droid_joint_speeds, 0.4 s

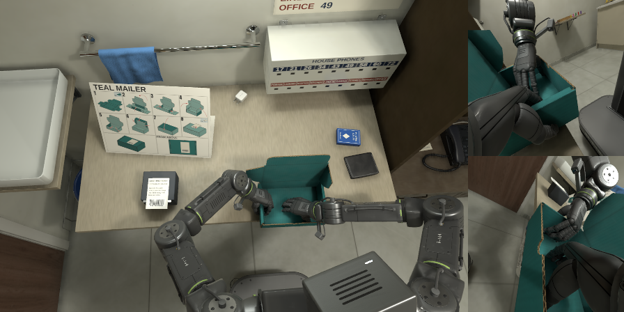R joints 58 41 -108 108 29 -34 37, 379 -60 816, -1 -4 -100, 52 86 -3, 81, tips 13 -11 103, 18 89 104, 3 91 105, -11 90 102, -23 87 86. L joints 46 30 -76 76 100 -64 -56, 398 63 821, -36 0 -93, 3 100 -1, 13, tips 15 -24 104, 18 -50 106, 4 -51 105, -14 -51 100, -27 -63 93. Torso joints 816. Base. Camera 110 182 2052, 39 -2 -92, -7 -100 -1

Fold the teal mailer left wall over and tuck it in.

[-0.01, 0.05, 0.05, 0.10, -0.08, -0.03, 0.03, 0.07, 0.000, 0.000, 0.000, 0.000, 0.000, 0.000, 0.002, -0.006, 0.000, 0.000, 0.000, 0.000, 0.000, 0.000, 0.000, 0.03, 0.09, 0.00, 0.26, -0.09, 0.06, 0.14, 1.00, 0.000, 0.000, 0.000, 0.000, 0.000, 0.000, 0.000, 0.000, 0.000, 0.000, 0.000, 0.000, 0.000, 0.000, 0.000, 0.000, 0.000, 0.000, 0.000]
